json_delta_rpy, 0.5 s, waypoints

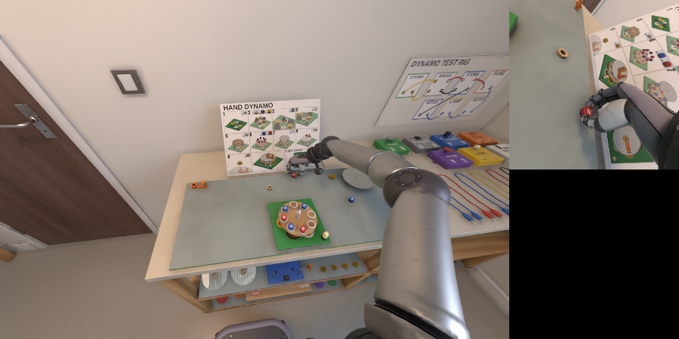R 619 -249 27, 0 0 -100, 63 77 0, 14, tips 13 27 105, 20 53 106, 5 53 106, -8 34 53. Base. Camera 133 -13 544, 72 -9 -69, -13 -99 0

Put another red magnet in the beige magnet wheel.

{"arm": {"position": {"x": -60.3, "y": 20.9, "z": 49.0}, "rotation": {"roll": 0.0, "pitch": 0.0, "yaw": -3.8}, "grip": 0.00, "thumb": {"thumb_x": 0.4, "thumb_y": 8.9, "thumb_z": -2.3}, "index": {"index_x": -1.3, "index_y": -5.5, "index_z": -1.8}, "middle": {"middle_x": 0.0, "middle_y": -5.7, "middle_z": -1.9}, "ring": {"ring_x": 0.0, "ring_y": 0.0, "ring_z": -2.5}}, "base": {"forward": -0.1, "left": 0.1, "turn_left": 0.0}}
